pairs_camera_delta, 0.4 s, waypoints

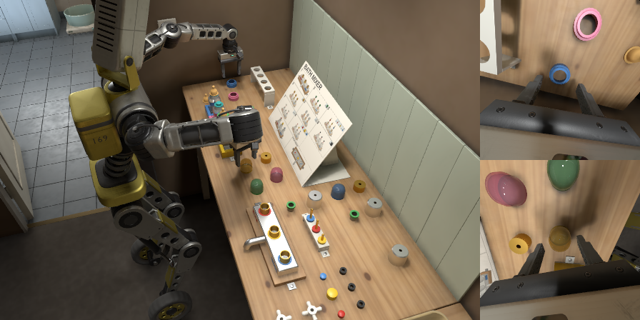R 23 -3 1478, 3 72 69, -82 41 -39, 64. L -42 -418 1889, 2 72 69, -94 25 -22, 66. Base. Camera 1076, -3 -72 -69

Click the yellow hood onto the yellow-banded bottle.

R: position x=+1 y=+23 z=+22 rotation rx=+0.1 ry=-0.6 rz=-0.2 | L: position x=+0 y=+0 z=+0 | base forward=+0 left=+0 turn_left=+0.0
